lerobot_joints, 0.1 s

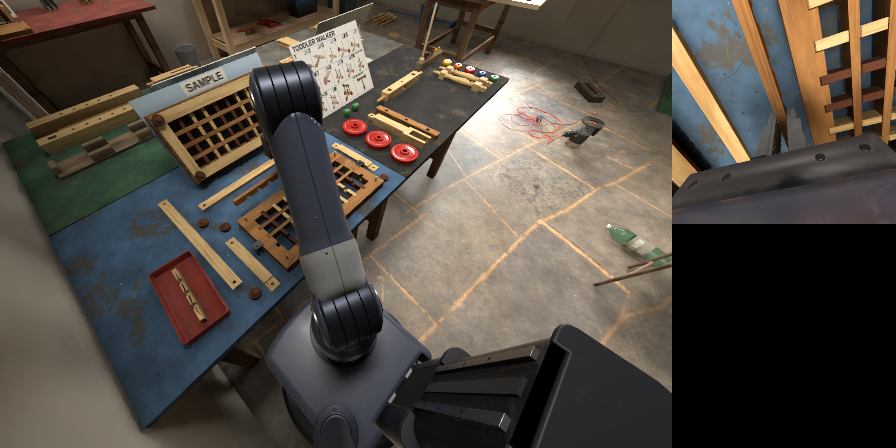R joints 25 49 65 0 65 -116, 562 -231 76, 1 0 -100, -100 -2 -1, 11. Torso joints 410. Base. Head -46 56. Camera -9 101 664, 39 -41 -83, -72 -69 0
{"j1.pos": 24.9, "j2.pos": 49.3, "j3.pos": 64.9, "j4.pos": 0.4, "j5.pos": 65.5, "j6.pos": -116.4, "grip.pos": 10, "t1.pos": 409.6, "forward.pos": 0.0, "left.pos": 0.0, "turn_left.pos": 0.0, "pan.pos": -46.4, "tilt.pos": 55.6}

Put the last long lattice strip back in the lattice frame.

{"j1.pos": 27.5, "j2.pos": 43.0, "j3.pos": 75.8, "j4.pos": 0.4, "j5.pos": 61.2, "j6.pos": -118.9, "grip.pos": 0, "t1.pos": 409.6, "forward.pos": 0.0, "left.pos": 0.0, "turn_left.pos": 0.0, "pan.pos": -46.4, "tilt.pos": 55.6}
